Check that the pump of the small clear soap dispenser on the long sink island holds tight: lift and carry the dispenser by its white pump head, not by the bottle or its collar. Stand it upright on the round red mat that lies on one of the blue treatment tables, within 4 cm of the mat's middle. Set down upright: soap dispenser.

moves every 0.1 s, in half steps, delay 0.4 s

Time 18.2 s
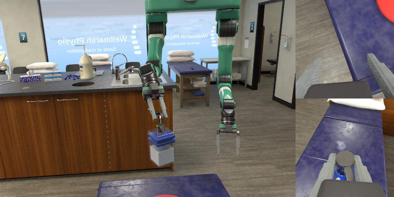C515 R510572455517556419402500479030e506542565 L596647522491588453402500519080e612570607

R500544500e500546500 L500544498e500546500
R500558500e500554500 L500560498e500554498
R500564500e500558500 L500566500e499556496
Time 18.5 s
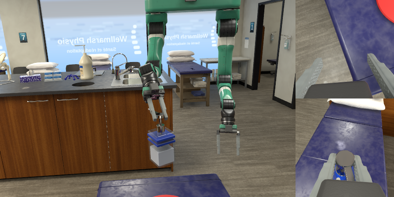C515 R510572454517556419402500479030e506542565 L596647522491588453402500519080e612570606

R500562500e500558500 L500564500e500556498
R500558500e500556500 L500560500e500556500
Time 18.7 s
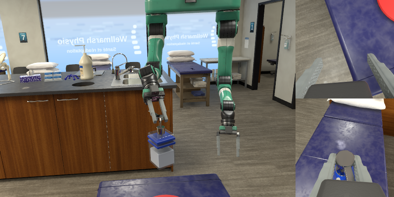C515 R510576455517556419402500479030e506546565 L596650522491588453402500519080e612574606

R500554500e500556500 L500556500e500556500
R500552500e500556500 L500554498e500556500
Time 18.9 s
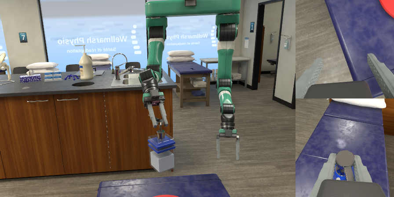C515 R510581454517556419402500479030e506550565 L596656522491588453402500519080e612578606

R498554500e500556500 L500556498e500556500
R498554498e500556500 L500556498e500556500
